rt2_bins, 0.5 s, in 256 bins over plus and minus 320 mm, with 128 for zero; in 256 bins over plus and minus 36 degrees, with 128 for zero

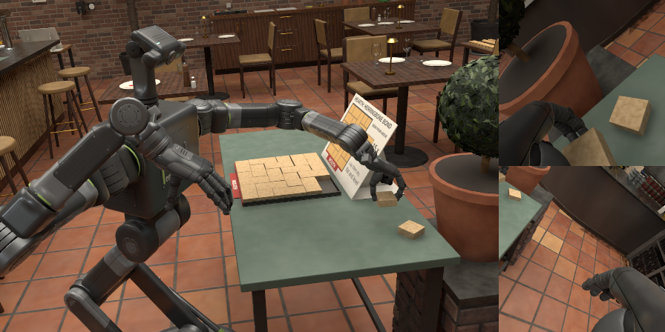R 332 -290 349, 0 1 -100, 94 35 0, 96, tips 15 -12 123, 21 106 124, 4 106 125, -13 107 122, -28 104 102. L 612 333 93, 1 1 -100, -91 -42 -1, 51, tips 15 -13 125, 24 -79 125, 6 -79 125, -10 -41 57, -22 -41 52. Base. Camera 784 -969 783, -40 82 -41, 91 41 -7

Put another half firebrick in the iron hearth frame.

0 128 128 128 128 128 128 0 128 128 128 128 128 128 128 128 128 128 128 128 128 128 128 88 153 131 128 127 11 160 128 128 128 128 128 128 128 128 128 128 128 128 128 128 128 128 128 128
